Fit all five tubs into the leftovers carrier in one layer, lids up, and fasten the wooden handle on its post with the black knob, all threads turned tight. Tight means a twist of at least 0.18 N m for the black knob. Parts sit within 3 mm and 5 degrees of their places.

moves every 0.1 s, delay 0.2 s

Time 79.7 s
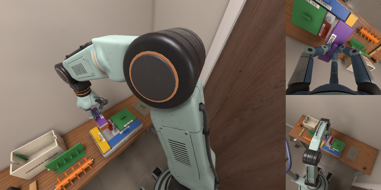C540 R440605331501600502428503430006t500486645i505508642m494508642e510518284 E455540

hold
R500504500
R501510500
R501519500501499501500
R501527500
R501531500
R500532500
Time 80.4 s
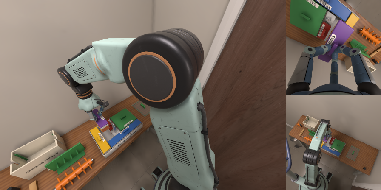C540 R440610331501600503429503430006t500486645i505508642m494508642e510519285 E455540

R500528500
R500523499
R500516500
R500510500
R500504500
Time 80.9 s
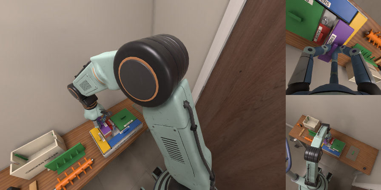C540 R440624331500600503429502430006t500486645i505508642m494508642e505521288 E455540

hold
hold
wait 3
R501501500500500499500
R501503500
R500504500
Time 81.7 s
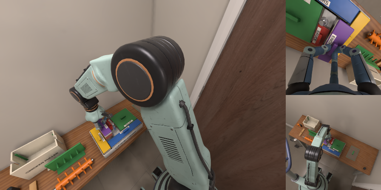C540 R440628330500600503429502430006t500486645i505508642m494508642e504522288 E455540

R500505500
R500505500
R500505500
R500505500
R500505500
